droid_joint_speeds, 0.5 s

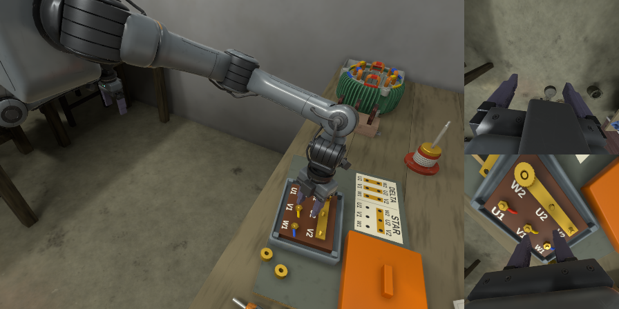R joints 63 11 95 75 84 -26 18, 334 -623 1031, 0 0 -100, -24 -97 0, 44. L joints -23 -1 2 126 1 -102 -4, 293 260 1013, 0 0 -100, 0 -100 0, 94. Torso joints 657. Base. Camera -219 -743 1665, 61 44 -66, 62 -78 4

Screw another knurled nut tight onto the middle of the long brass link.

[0.15, 0.09, 0.48, 0.74, -0.14, 0.07, -1.85, 0.53, 0.00, 0.00, 0.00, 0.00, 0.00, 0.00, 0.00, 0.00, 0.000, 0.000, 0.000, 0.000]
